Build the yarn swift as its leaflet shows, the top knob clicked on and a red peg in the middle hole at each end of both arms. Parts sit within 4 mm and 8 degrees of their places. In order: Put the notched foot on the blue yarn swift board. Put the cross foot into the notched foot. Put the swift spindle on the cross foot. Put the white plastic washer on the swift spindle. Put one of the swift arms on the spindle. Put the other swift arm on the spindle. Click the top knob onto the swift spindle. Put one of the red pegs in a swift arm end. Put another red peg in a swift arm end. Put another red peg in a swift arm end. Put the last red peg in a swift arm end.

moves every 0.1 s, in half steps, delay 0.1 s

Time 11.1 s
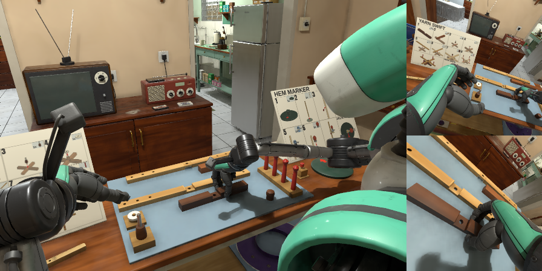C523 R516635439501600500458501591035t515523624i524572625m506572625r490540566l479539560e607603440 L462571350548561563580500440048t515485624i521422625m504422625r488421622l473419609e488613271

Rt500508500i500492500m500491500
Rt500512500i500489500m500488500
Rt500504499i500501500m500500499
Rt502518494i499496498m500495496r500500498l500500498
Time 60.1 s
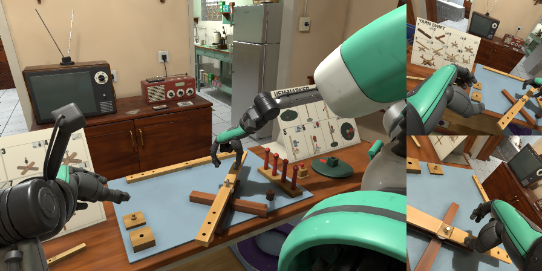C523 R517610441498600497410499543043t515518624i524575625m506576625r490540566l479539559e623555449 L462571350548561563580500440048t515485624i521422625m504422625r488421622l473419609e488613271

R450520595502536499500
R449520598502538499500
R450522599502538499500
R449520598503538500500e443500496
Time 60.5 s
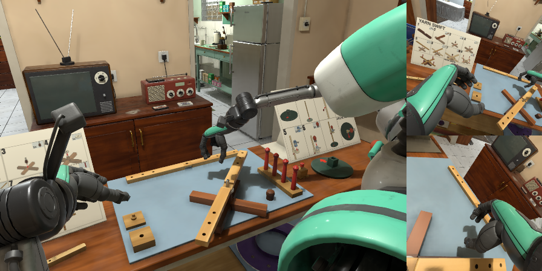C523 R508614459499600498423500564043t515518624i524575625m506576625r490540566l479539559e611554450 L462571350548561563580500440048t515485624i521422625m504422625r488421622l473419609e488613271

R449522598503538500500e438502492
R449520598504536499500e430504488
R451520594504534499500
R458526579503530500500
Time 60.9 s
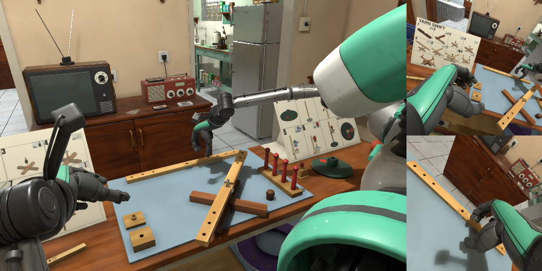C523 R498618479499600499442501582043t515518624i524575625m506576625r490540566l479539559e595556448 L462571351548561563580500440048t515485624i521422625m504422625r488421622l473419609e488613271

R467532560503522500500
R478532538503514500500
R488530518
R496520508
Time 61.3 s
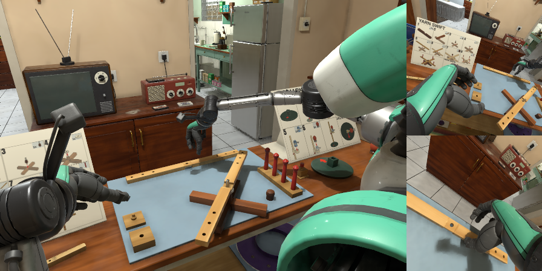C523 R492623491499600499456501590043t515518624i524575625m506576625r490540566l479539559e582561444 L462571351548561563580500440048t515485624i521422625m504422625r488421622l473419609e488613271

hold
hold
hold
R495504503
R495506503
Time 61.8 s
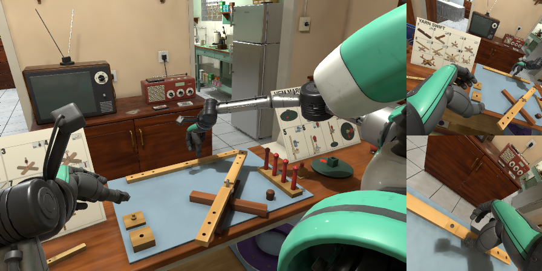C523 R492625491499600500457500590043t515518624i524575625m506576625r490540566l479539559e582562444 L462571350548561563580500440048t515485624i521422625m504422625r488421622l473419609e488613271

R496516501
R496528498
R496542498500500497500
R496550501t500503500i500498500m500498500e504504502
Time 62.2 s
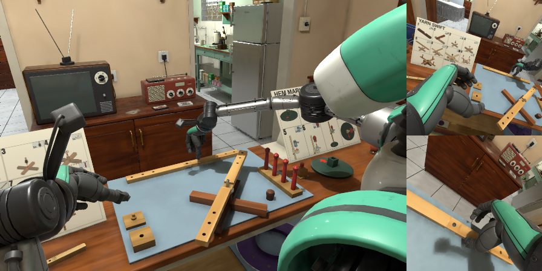C523 R492629490499600500457500590043t515518624i524575625m506576625r490540566l479539559e581563444 L462571350548561563580500440048t515485624i521422625m504422625r488421622l473419609e488613271

R495546503t500505500
R495536503t501515498i499493499m500494499r500500498l500500498
R495522503t500502500i500499500m500499500r500500501l500500501
Rt499497500r500500501l500500501
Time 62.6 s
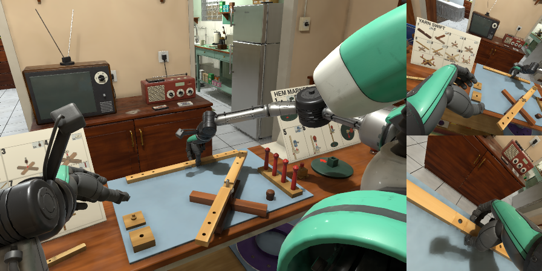C523 R492637490500600500457500590030t516526624i523571625m506572624r490540565l479539558e579566443 L462571351548561563580500440048t515485624i521422625m504422625r488421622l473419609e488613271

Rt499493501
Rt500501500i500498500m500498500
Rt500509500i500491500m500492500
Rt500512500i500488500m500489500
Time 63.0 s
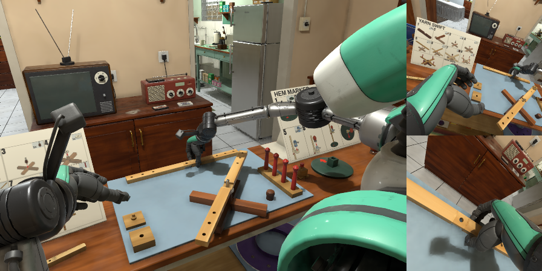C523 R492637490500600500457500590034t515523624i523571625m506572625r490540566l479539560e579567443 L462571351548561563580500440048t515485624i521422625m504422625r488421622l473419609e488613271

Rt500501500i500498500m500498500
Rt501514496i499495498m500497498r500500498l500500498
Rt503530488i498488495m499490495r500500497l501500497
Rt505539481i498482493m499484492
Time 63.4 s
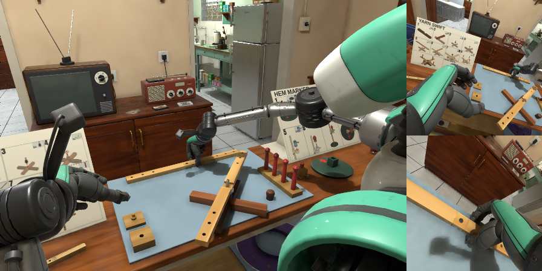C523 R492637490500600500457500590026t515527624i524568626m506568625r490540565l478539559e579567443 L462571350548561563580500440048t515485624i521422625m504422625r488421622l473419609e488613271

Rt505537483i498481493m499483492r500500497l501501497
Rt505537482i497478492m499480491r500500497
Rt505537483l500500498
Rr500500497l500500498
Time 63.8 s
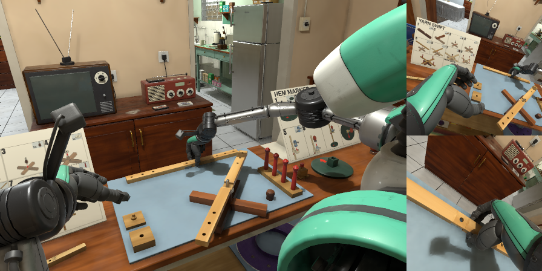C523 R492637490500600500457500590024t515529624i523568625m506568625r490540562l479540555e579567443 L462571351548561563580500440048t515485624i521422625m504422625r488421622l473419609e488613271

hold
Rm500481492r500501497l500501498
hold
R496502505
Rr500501498l500501498
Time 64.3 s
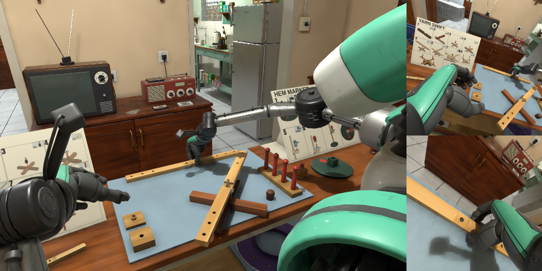C523 R492637490500600500457500590024t515529624i523568625m506568625r490541558l478541553e579567443 L462571351548561563580500440048t515485624i521422625m504422625r488421622l473419609e488613271

hold
hold
R495494503t504538482r500501499
R495480503
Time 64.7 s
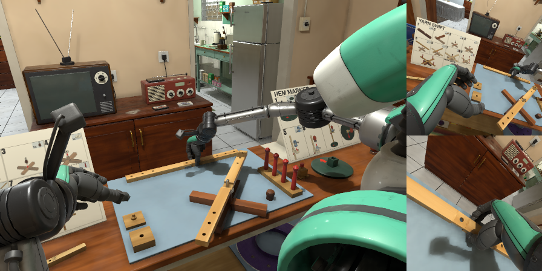C523 R492637490500600500457500590024t515529624i523568625m506568625r490542556l478541551e579567443 L462571351548561563580500440048t515485624i521422625m504422625r488421622l473419609e488613271

R497458502
R500442500
R505432489500504500500
R513430474500510500500e541444513
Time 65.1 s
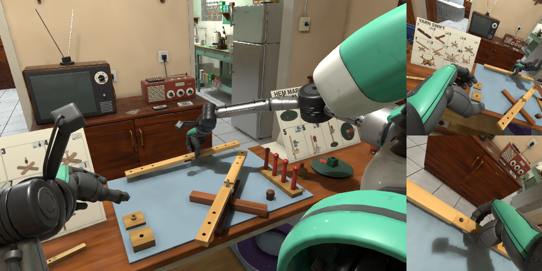C523 R492627490500600500457500590024t515529624i523568625m506568624r490542556l478541551e581563444 L462571351548561563580500440048t515485624i521422625m504422625r488421622l473419609e488613271

R522434452498516501500e548440512
R532440438498520501500e553444512
R532450435498522501500
R529460445499520498500
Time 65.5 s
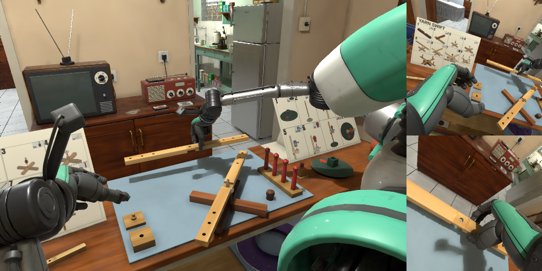C523 R497613479499600501468499595024t515529624i523568625m506568624r490542556l478541551e588554445 L462571350548561563580500440048t515485624i521422625m504422625r488421622l473419609e488613271

R519472462499514498500
R511484477499508498500
R505494489
hold
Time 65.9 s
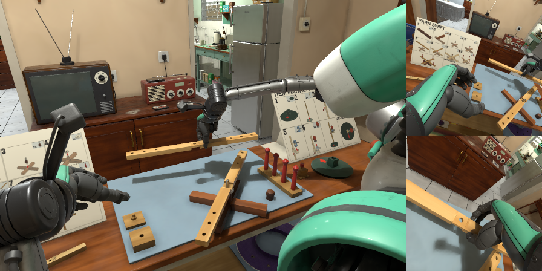C523 R501607472499600501477499597024t515529624i523568625m506568624r490542556l478541551e591549446 L462571351548561563580500440048t515485624i521422625m504422625r488421622l473419609e488613271

hold
hold
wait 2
R497504500
hold
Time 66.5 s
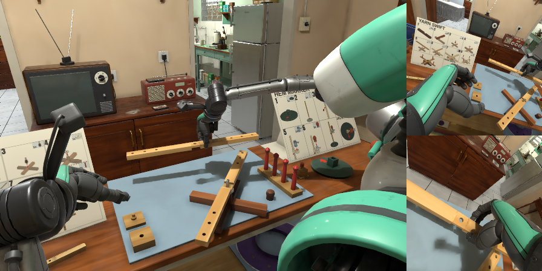C523 R501607471499600501477499597024t515529624i523568625m506568624r490542556l478541551e592549446 L462571351548561563580500440048t515485624i521422625m504422625r488421622l473419609e488613271

hold
R497502502498502501500
hold
R497504502500500500500
L497504502
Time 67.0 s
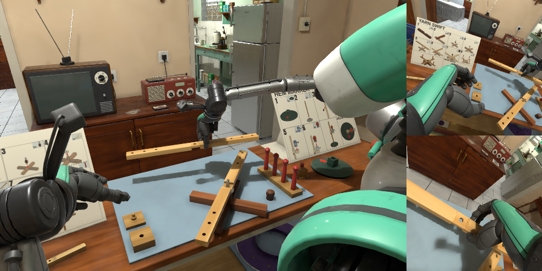C523 R501607471499600500478500597024t515529624i523568625m506568624r490542556l478541551e591549446 L462571351548561563580500440048t515485624i521422625m504422625r488421622l473419609e488613271

Re510488500
hold
Re510480497 Le515494497
R500506503e510478497 L498506501499500498500e519494496
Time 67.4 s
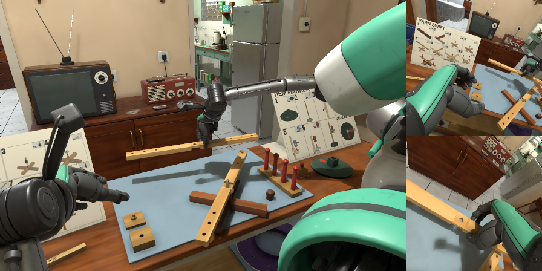C523 R501607471499600501477499597024t515529624i523568625m506568624r490542556l478541551e591548445 L462571351548561563580500440048t515485624i521422625m504422625r488421622l473419609e489613271

Re511474495 Le524490495
Re509478496 Le527490493
Re509474496 Le529486492
Re508472494 Le531484492
